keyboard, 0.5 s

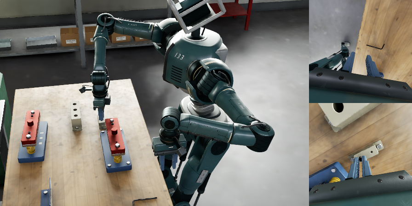R -222 1109 1522, 0 100 1, 5 0 100, 9. L 70 986 1065, 0 100 1, -98 0 -22, 32. Base. Camera 1154, 1 56 83, 100 -2 0

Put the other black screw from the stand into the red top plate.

R> r19 x9
